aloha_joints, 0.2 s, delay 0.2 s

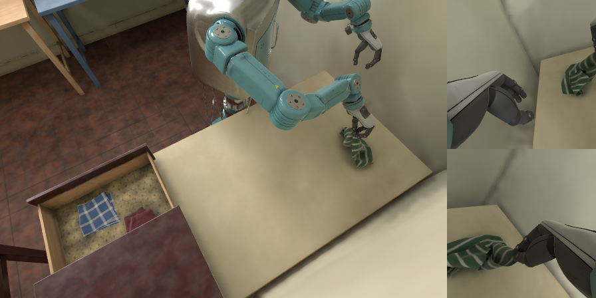R joints 84 28 -97 91 37 -78 94, 586 -154 168, 8 -4 -100, 93 -35 9, 0, tips 14 39 124, 23 44 124, 4 51 125. L joints 42 27 -31 114 30 -90 46, 519 146 232, 4 -21 -98, -100 0 -4, 32, tips 15 -23 125, 21 -70 126, 4 -70 125. Torso joints 369. Base. Camera 356 -821 1005, -23 41 -89, 90 43 -3
[0.734, 0.480, -0.549, 1.995, 0.516, -1.574, 0.802, 0.34, 0.015, -0.023, 0.125, 0.021, -0.070, 0.126, 0.004, -0.070, 0.125, 1.472, 0.484, -1.699, 1.581, 0.649, -1.369, 1.645, 0.00, 0.014, 0.039, 0.124, 0.023, 0.044, 0.124, 0.004, 0.051, 0.125, 0.369, 0.000, 0.000, 0.000]

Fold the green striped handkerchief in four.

[0.426, 0.575, -0.325, 2.188, 0.583, -1.384, 0.953, 0.34, 0.015, -0.023, 0.125, 0.021, -0.070, 0.126, 0.004, -0.070, 0.125, 1.592, 0.378, -1.672, 1.762, 0.668, -1.754, 1.838, 0.00, 0.016, 0.056, 0.118, 0.020, 0.037, 0.121, 0.004, 0.045, 0.122, 0.370, 0.000, 0.000, 0.000]
